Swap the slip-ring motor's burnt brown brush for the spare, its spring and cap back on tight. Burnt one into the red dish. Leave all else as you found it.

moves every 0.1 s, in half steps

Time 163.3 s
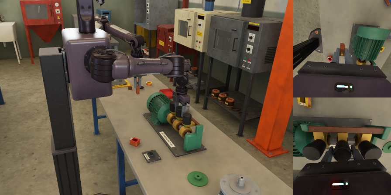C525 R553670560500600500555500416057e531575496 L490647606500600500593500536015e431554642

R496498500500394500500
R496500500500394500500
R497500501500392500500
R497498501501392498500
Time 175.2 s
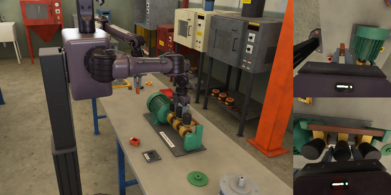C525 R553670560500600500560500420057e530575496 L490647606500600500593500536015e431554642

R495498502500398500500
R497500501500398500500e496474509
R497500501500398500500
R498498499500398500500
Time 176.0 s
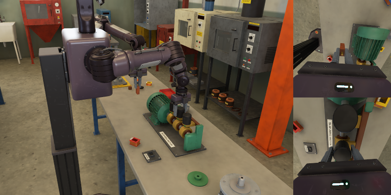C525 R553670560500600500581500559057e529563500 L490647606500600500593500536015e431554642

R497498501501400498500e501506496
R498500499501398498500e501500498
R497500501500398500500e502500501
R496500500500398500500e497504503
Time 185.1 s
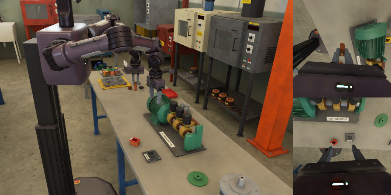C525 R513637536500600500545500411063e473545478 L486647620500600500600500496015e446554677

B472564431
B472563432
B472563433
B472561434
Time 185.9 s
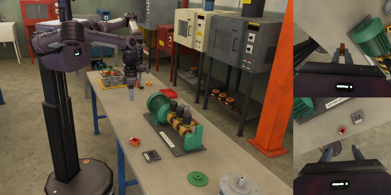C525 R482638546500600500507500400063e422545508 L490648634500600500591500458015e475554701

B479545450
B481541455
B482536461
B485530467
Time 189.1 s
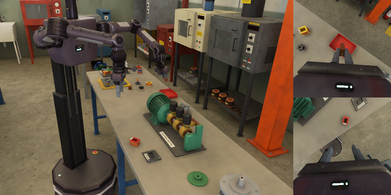C525 R467637556500600500486500401063e400545531 L543669714534582546580501440015e480570730

L535564549513500488500
L526558538510500490500
L519548526508502491500e521528469
L511536514e515524476
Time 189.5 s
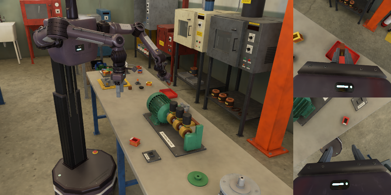C525 R467637556500600500486500401063e400545531 L551683725540574554580501440015e485575723

L504524509e510518483
L501510502499500498500
L497502500
hold
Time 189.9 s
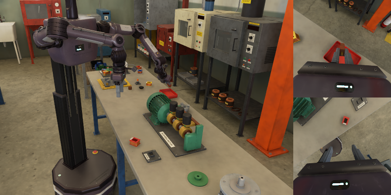C525 R467637556500600500486500401063e400545531 L552688727541573554580500440015e486577722

hold
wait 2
L495496496
L494494495
L495494496
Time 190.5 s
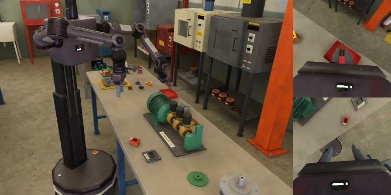C525 R467637556500600500486500401063e400545531 L552687726541573554580500440015e486577722

hold
hold
L500508493
L502520486
L504530485
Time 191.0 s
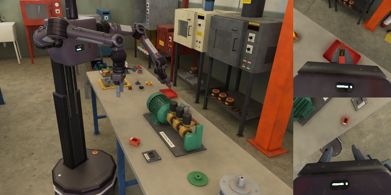C525 R467637556500600500486500401063e400545531 L552690725541573554580500440015e487579719

L502538486
L500538493
L496534498
L497526500
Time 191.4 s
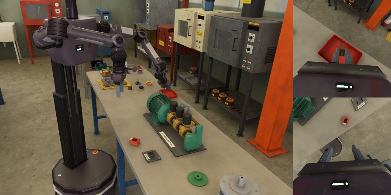C525 R467637556500600500486500401063e400545531 L553698723541573554580500440015e490584713

L497518500500500500523
hold
hold
hold
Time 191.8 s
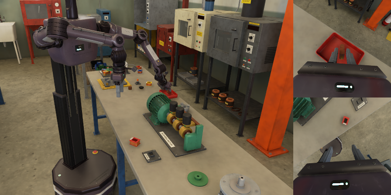C525 R467637556500600500486500401063e400545531 L553701723541573554580500440033e490586711

hold
hold
L497498500
hold
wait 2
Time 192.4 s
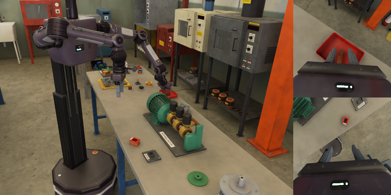C525 R467637556500600500486500401063e400545531 L553701723541573554580500440038e490586711

L494478495
L489456488
L485438484
L481426482500500500509
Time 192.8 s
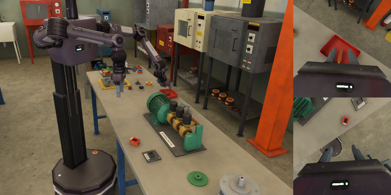C525 R467637556500600500486500401063e400545531 L551691720541573554580500440038e489581716

L482416479
L480412477500500500517
L482418479
L484426482500500500511
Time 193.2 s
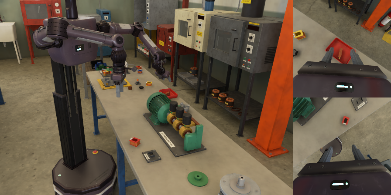C525 R467637556500600500486500401063e400545531 L547673716541573554579500439060e484574725

L486440485
L489454488
L492476493
hold
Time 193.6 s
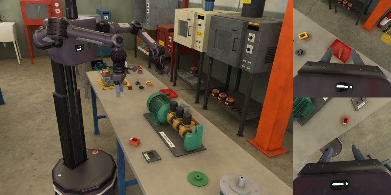C525 R467637556500600500486500401063e400545531 L546666714541574554580500439060e482572728

L497498500
hold
hold
hold
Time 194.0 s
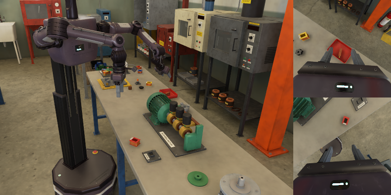C525 R467637556500600500486500401063e400545531 L546666714541573554580500439060e482572728

hold
hold
hold
hold
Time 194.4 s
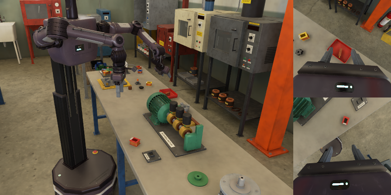C525 R467637556500600500486500401063e400545531 L546666714541573554580500439060e482572728

done
